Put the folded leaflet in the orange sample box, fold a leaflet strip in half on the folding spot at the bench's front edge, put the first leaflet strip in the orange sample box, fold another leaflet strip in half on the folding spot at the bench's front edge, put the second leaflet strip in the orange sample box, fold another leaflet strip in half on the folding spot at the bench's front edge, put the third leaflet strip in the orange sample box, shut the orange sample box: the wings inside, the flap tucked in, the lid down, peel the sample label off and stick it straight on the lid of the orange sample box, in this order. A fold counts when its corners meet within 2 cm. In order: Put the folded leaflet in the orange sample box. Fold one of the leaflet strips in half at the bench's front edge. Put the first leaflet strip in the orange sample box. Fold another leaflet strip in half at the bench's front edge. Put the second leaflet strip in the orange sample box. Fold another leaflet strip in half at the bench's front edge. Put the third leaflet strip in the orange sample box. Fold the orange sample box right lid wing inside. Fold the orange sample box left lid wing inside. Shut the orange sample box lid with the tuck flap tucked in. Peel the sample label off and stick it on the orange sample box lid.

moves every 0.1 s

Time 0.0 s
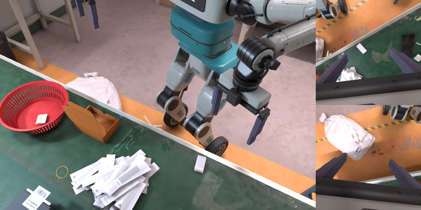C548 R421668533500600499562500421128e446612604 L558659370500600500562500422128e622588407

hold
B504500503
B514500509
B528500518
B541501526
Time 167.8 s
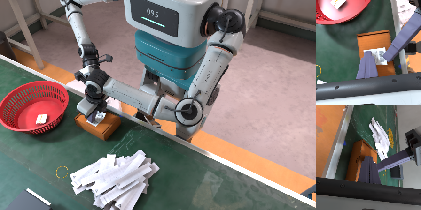C548 R447703424527548416466424445000e403648547 L436706416471594518552500585000e526657382

hold
hold
R500500500500499500500
hold
hold
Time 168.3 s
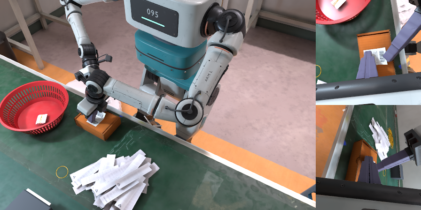C548 R446703424528548417466424445000e403647547 L436706416471594518552500585000e526657382

R500499499500500500510
R499498498
hold
hold
hold
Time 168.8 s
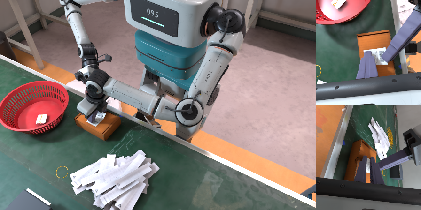C548 R446703424528548417466424445010e402647547 L436706416471594518552500585000e526657382

R501499500
R502496503e504501506
R504492507500500500540
R504489511500500500540
R500486512500500500540e501485514
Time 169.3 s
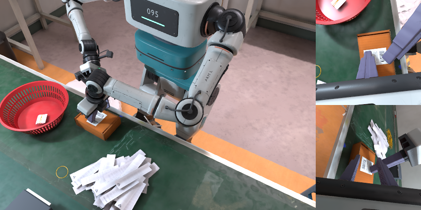C548 R448699427528548417466424445060e404646550 L436706416471594518553500585000e526657382

R490479515500500500530e498470516
R480473517e494452514
R477472516
R479474516
R481477514
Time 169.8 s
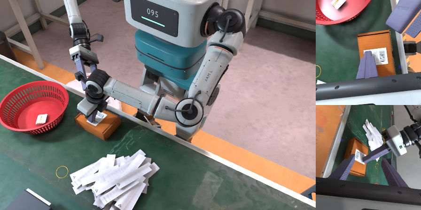C548 R437685436527548417466424445080e402620556 L436706416471594518553500585000e526657382

R483480511e499442492
R489486507e499454488
R495494502
hold
R499500500
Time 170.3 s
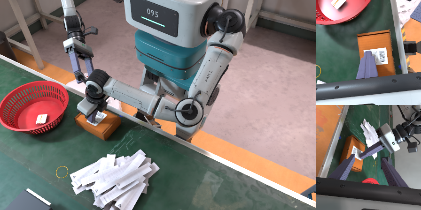C548 R434680439528548417466424445080e402602553 L436706416471594518552500585000e526657382

hold
hold
L501501499
L501497499
L500493499
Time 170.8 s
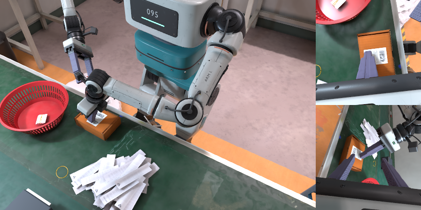C548 R434680439528548417466424445080e402602553 L436706416471594518552500585000e526657382

L500491500
hold
hold
hold
L504500506499500501514e502505502
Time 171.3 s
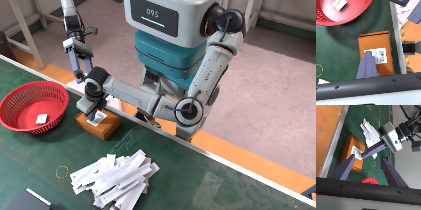C548 R434680439528548417466424445080e402602553 L436704416471594518552500585000e526656382

L507500511498500501500
L508500514498500501500
L508501513498500501500
L506505509498500501500
L503508504
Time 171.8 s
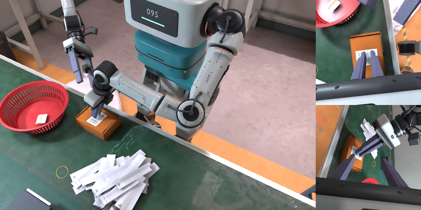C548 R434680439528548417466424445080e402602553 L440705422469594514552504585014e528659383

L501509502
L500508500
L500505500
hold
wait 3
L500499500
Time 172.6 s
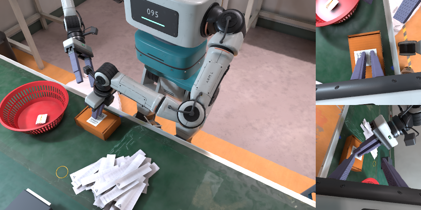C548 R434680439528548417466424445080e402602553 L440707422469594514552505585014e528660383

L501492499500500500540
L504480497500500500540
L510471493500500501540
L519470487502500503540
L527474481505500505540
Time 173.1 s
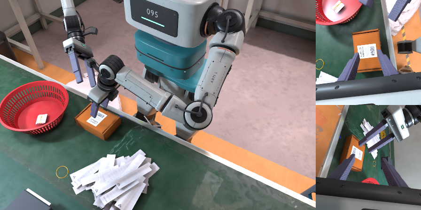C548 R434680439528548417466424445080e402602553 L446694418466592516552505585058e532656378

L533478477506501506540
L535481475507501507540e556503487
L535482474507500508538
L536482474507500508500
L536482475507501508500
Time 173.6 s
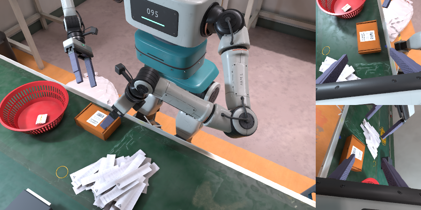C548 R434680439528548417466424445080e402602553 L466684404452583527552502585128e563656372

L534482476507501508500
L526486480506500506500
L518490486504500504500
L509495493
hold
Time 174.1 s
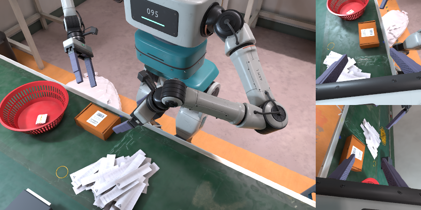C548 R434680439528548417466424445080e402602553 L477678396445577534552500585128e584652373

L500500500500500500500
hold
hold
hold
hold
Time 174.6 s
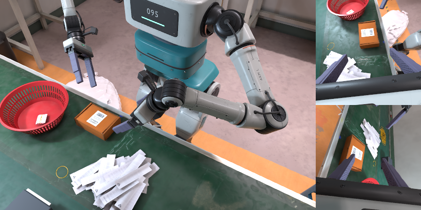C548 R434680439528548417466424445080e402602553 L477678396445577534552500585128e584652373

hold
hold
hold
hold
hold
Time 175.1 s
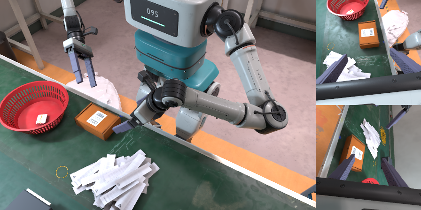C548 R434680439528548417466424445080e402602553 L477678396445577534552500585128e584652373

done
